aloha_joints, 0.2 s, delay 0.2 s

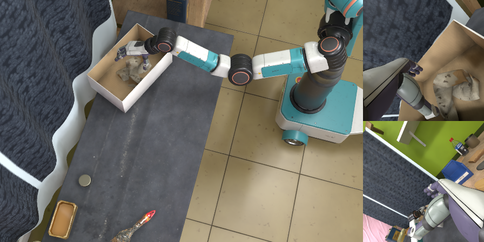R joints 62 23 -11 144 43 -83 121, 481 -42 1122, 28 96 6, 96 -27 -8, 93, tips 15 -10 122, 21 103 119, 4 105 123, -13 105 119, -28 101 98. L joints 77 18 -13 54 11 -68 -15, 827 349 829, 18 33 -93, -98 13 -14, 93, tips 15 10 122, 21 -104 119, 4 -105 123, -12 -105 120, -29 -101 99. Torso joints 202. Camera 413 1184 2512, 8 -35 -93, -96 -26 1
[1.348, 0.320, -0.228, 0.936, 0.201, -1.195, -0.258, 1.00, 0.015, 0.010, 0.122, 0.021, -0.104, 0.119, 0.004, -0.105, 0.123, -0.012, -0.105, 0.120, -0.029, -0.101, 0.099, 1.089, 0.402, -0.186, 2.510, 0.758, -1.446, 2.115, 1.00, 0.015, -0.010, 0.122, 0.021, 0.103, 0.119, 0.004, 0.105, 0.123, -0.013, 0.105, 0.119, -0.028, 0.101, 0.098, 0.202]

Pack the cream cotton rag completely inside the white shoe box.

[1.350, 0.356, -0.201, 1.178, 0.210, -1.333, -0.228, 1.00, 0.014, 0.010, 0.122, 0.021, -0.104, 0.118, 0.004, -0.106, 0.123, -0.012, -0.105, 0.120, -0.029, -0.102, 0.099, 1.089, 0.402, -0.186, 2.510, 0.758, -1.446, 2.115, 1.00, 0.015, -0.010, 0.122, 0.021, 0.103, 0.119, 0.004, 0.105, 0.123, -0.013, 0.105, 0.119, -0.028, 0.101, 0.098, 0.202]
